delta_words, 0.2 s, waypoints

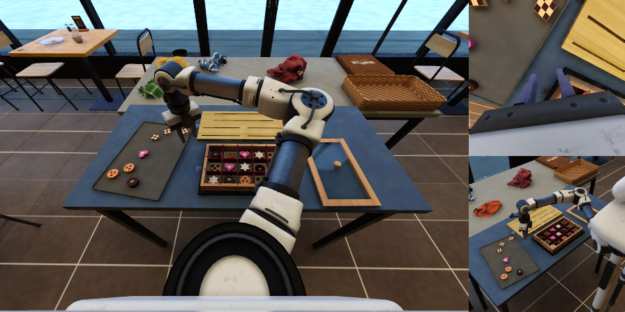R -171 446 446, 0 100 0, 79 0 61, 38. Base. Head 0 52. Camera 511, 0 78 62, 100 0 0

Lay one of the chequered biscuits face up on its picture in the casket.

R left 53 down 3 away 20 tipaway 1 cw 3
